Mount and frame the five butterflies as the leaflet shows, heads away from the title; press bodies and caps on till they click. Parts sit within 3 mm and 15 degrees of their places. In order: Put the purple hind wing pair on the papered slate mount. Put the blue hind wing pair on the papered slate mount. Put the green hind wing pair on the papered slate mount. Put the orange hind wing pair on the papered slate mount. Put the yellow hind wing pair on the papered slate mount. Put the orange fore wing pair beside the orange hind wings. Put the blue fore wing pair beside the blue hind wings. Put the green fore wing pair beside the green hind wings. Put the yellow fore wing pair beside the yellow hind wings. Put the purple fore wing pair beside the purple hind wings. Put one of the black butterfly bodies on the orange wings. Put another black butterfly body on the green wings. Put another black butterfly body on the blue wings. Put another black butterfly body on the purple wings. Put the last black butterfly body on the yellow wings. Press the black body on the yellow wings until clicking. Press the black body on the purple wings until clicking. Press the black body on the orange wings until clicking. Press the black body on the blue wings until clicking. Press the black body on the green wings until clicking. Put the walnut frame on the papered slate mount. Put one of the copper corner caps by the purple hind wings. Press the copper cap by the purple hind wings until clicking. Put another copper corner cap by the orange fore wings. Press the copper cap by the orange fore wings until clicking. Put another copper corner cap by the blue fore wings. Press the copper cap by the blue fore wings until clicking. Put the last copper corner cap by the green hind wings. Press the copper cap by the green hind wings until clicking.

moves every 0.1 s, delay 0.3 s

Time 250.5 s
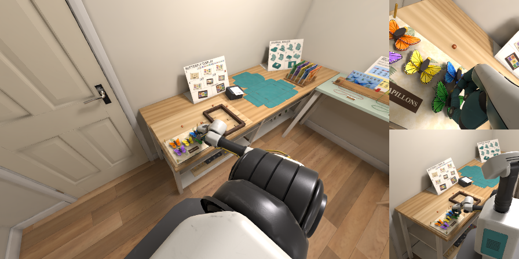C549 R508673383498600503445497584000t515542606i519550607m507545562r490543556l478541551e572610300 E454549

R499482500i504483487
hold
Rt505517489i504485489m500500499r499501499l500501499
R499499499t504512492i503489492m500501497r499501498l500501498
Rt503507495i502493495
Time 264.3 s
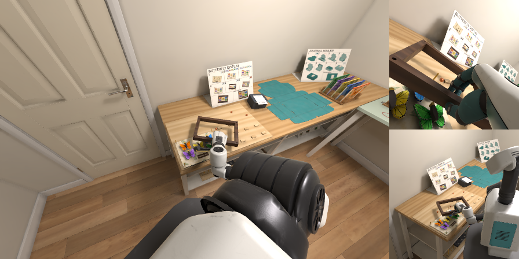C549 R527661369506589544516455588014t515534623i524563625m507563625r489543556l478542551e580612275 E454549

R484499478500482499500
R484498480500483499500
R486498482501486499500t503523491
R488498485501488500500
R490499488501490500500
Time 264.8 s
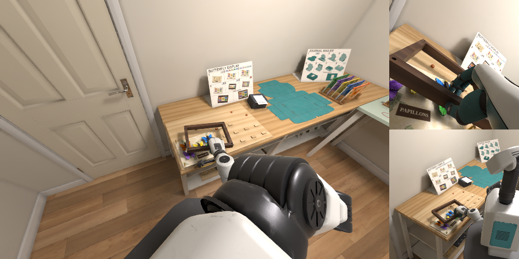C549 R519661357492590544487456589014t515534623i524563625m507563625r489543556l478542551e588604271 E454549

R492498491500493500500
R494498494500496500500
R495498497501497500500m498485492
R496498498
hold
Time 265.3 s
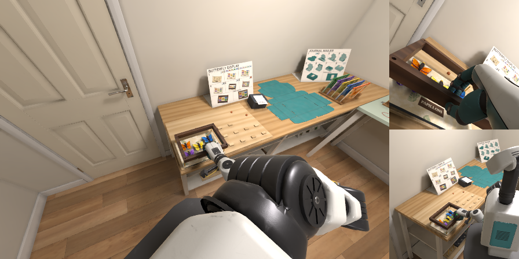C549 R514661349485590541469456584014t515534623i524563625m507563625r489543556l478542551e592599271 E454549

hold
Rt503524490i498486495
R498498500501500501500
hold
hold
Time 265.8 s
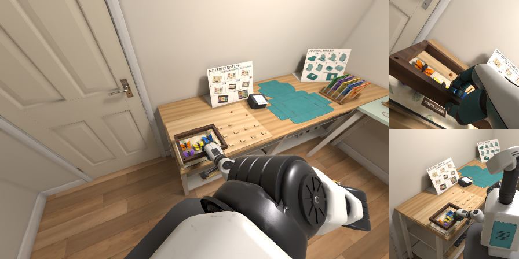C549 R513661348484590541466456583014t515534623i523563625m505563625r489543556l478542551e592599271 E454549

hold
hold
hold
R497499501
R496499502
hold
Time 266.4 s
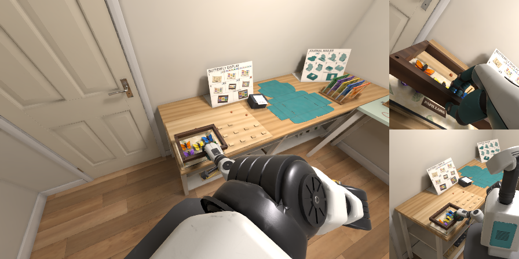C549 R513661348483590541467455583014t515534623i523563625m505563625r489543556l478542551e592598271 E454549

hold
hold
R498499499
R498500499501499500500
R498501499
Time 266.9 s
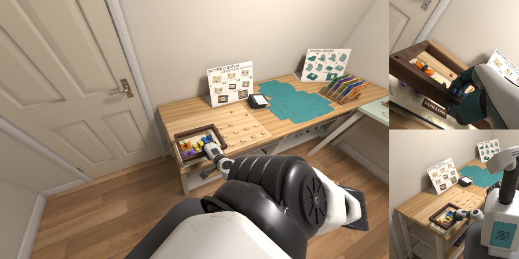C549 R512662349483590541467455583014t515534623i523563625m505563625r489543556l478542551e592599271 E454549

R499502499501498499500
hold
R498500499500499500500
hold
R498499500
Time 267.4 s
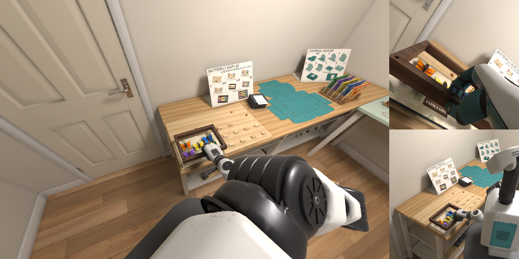C549 R513663349483589541465455582014t515534623i523563625m505563625r489543556l478542551e592599271 E454549

hold
Rt502524490i499485494
hold
hold
R498498500501499500500
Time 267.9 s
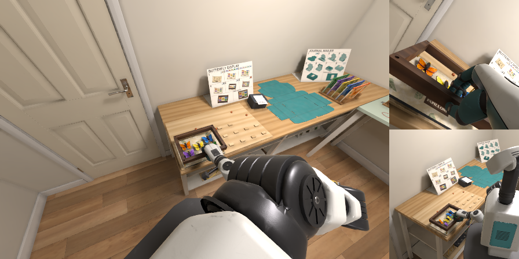C549 R513664348483590540464456582014t515534623i523563625m505563625r489543556l478542551e592599271 E454549

hold
R498499500
R498500499
R498501499
R498501500
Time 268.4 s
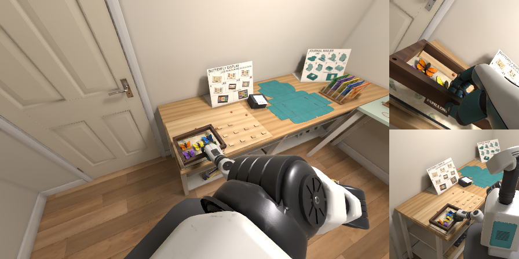C549 R513664349483590541464456582014t514534623i524563625m505563625r489543556l478542551e592599272 E454549

R498502500
R498502500501500500500
R498502500
Ri497484494m500483492
Rt503524491
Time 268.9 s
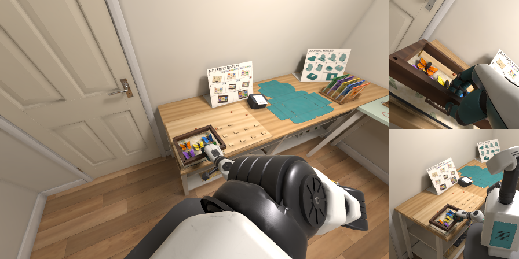C549 R513664349482590541464456582014t514534623i524563625m505563625r489543556l478542551e591599271 E454549

hold
Rt503525490m500483491
R498500501
R498499501
R498498501
R498497500
R498495500
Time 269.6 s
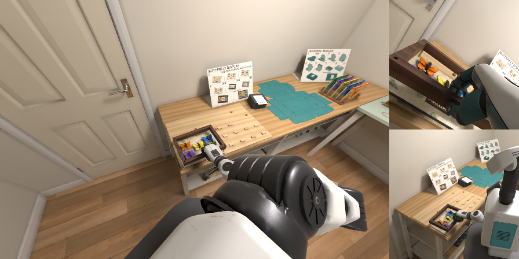C549 R513665349482590541463456582014t514534623i523563625m505563625r489543556l478542551e591600271 E454549

R498494500
hold
hold
hold
R498498500501501500500
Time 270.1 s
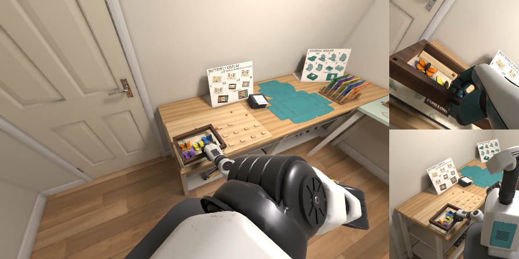C549 R513663349483590541464456582014t514534623i523563625m505563625r489543556l478542551e592599271 E454549

hold
R498498499500502501500
R497498499500503501500
Rt504525491i498484494
R498498500500502500500
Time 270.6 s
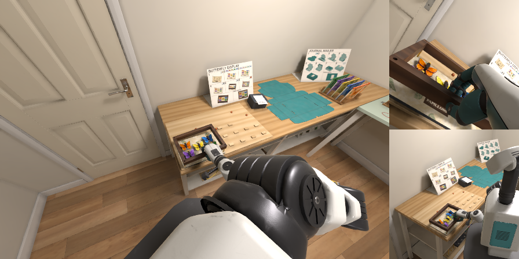C549 R513663349483590541464456582014t514534623i523563625m505563625r489543556l478542551e592599271 E454549

hold
R498498500
Rt504525490i498485494m501485492
Rt504524491i498486495m501486493
hold
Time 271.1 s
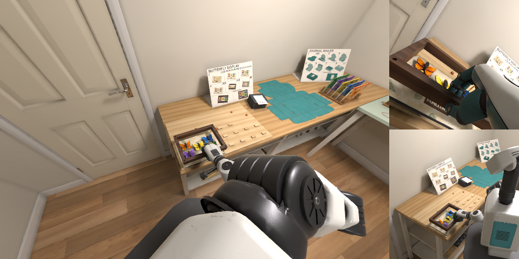C549 R513664349484590540468457584014t514533624i524562625m505562625r489543556l478542551e590601269 E454549

Rt503522492i497487495m499487494
R498497500500500500500
R498497500499500500500t503521492
R498497500499499499500
R498498500499499499500
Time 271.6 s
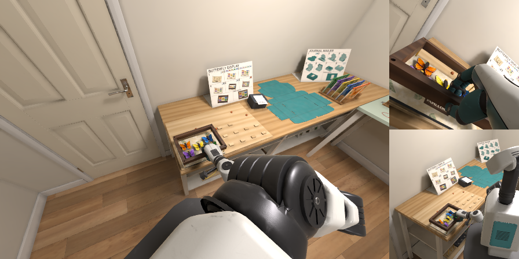C549 R513664349484590540468457584014t515533624i523562625m507563625r489543556l478542551e590601269 E454549

hold
R497498501500500500500
Rt503522492
hold
hold
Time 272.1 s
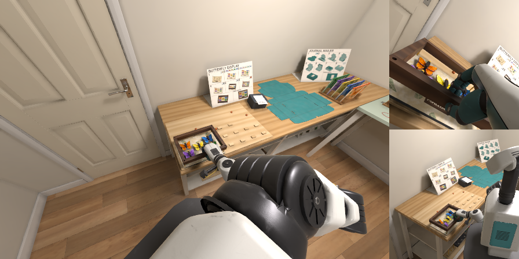C549 R513663348485591538466459585014t515533624i523562625m507562625r489543556l478542551e591600270 E454549

R498497499501501500500
R498497499502501499500
hold
hold
R498499500
hold
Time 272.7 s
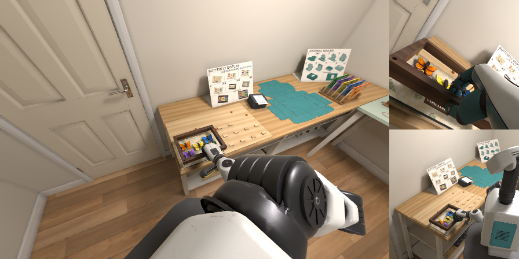C549 R513663349485591538467459585014t515533624i523562625m507563625r489543556l478542551e590601269 E454549

R498500500
hold
R498500500
R498500500
R498502500
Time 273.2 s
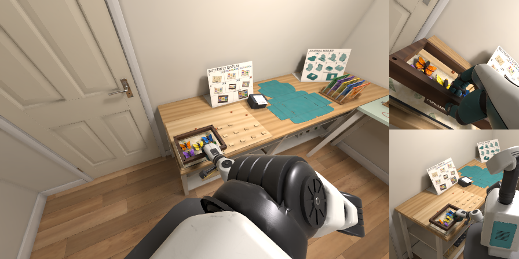C549 R513664349486591539467459585014t515533624i523562625m507563625r489543556l478542551e590602268 E454549

R498502500
R498501500
hold
hold
hold
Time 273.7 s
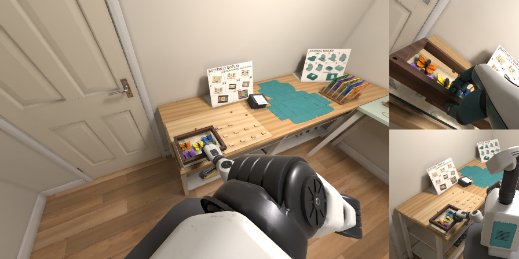C549 R513665349486591539467459585014t515533624i523562625m507563625r489543556l478542551e589603268 E454549

R498501499t504522491i499487495
R498505499
R498506500
R498506500501500500500t504523492m498486493
R498506500
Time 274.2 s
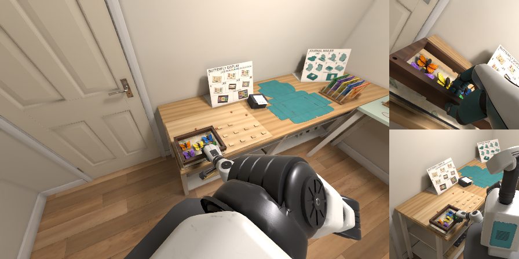C549 R513666349486591539467459585014t515533624i523562625m507563625r489543556l478542551e589603267 E454549

R498507500
R498506500
R499506500
R499504500
R498502500
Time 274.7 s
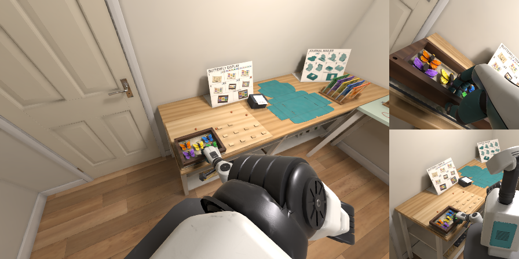C549 R513671349486591539467459585014t515533624i524562625m506562625r489543556l478542551e586606265 E454549

R498500500t504522492m499487494
R498499500
hold
R498498500501501501500
hold
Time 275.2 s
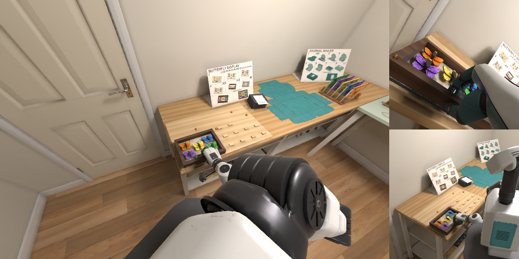C549 R513673349486591539467459585014t515533624i523562625m506563625r489543556l478542551e585608265 E454549

hold
R498499500500500499500t503516495i499491497m500490496
Rt501506499i500497499m500497499
R498499500500500500500t500499500i500501500m500501500
Rt500497500i500503500m500503500
R498499500t500495500i500505500m500505500
